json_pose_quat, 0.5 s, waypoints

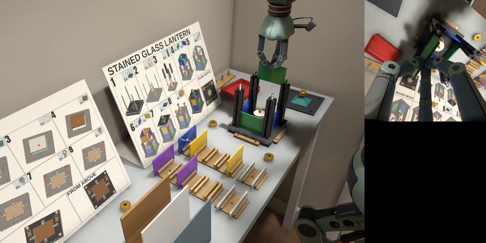R 323 -97 990, -1 -4 -100, 15 99 -4, 0, tips 0 -10 146, 6 4 145, -5 4 146. Base. Camera 158 774 1396, 39 -71 -58, -89 -46 -3
{"arm": {"position": [0.323, -0.097, 0.990], "rotation": [0.001, -0.076, -0.997, 0.020], "gripper": 0.000, "thumb": [0.000, -0.010, 0.146], "index": [0.006, 0.004, 0.145], "middle": [-0.005, 0.004, 0.146]}, "base": [0.000, 0.000, 0.000]}

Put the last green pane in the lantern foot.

{"arm": {"position": [0.325, -0.095, 0.919], "thumb": [0.000, 0.003, 0.139], "index": [-0.008, -0.005, 0.135], "middle": [0.009, -0.006, 0.135]}}
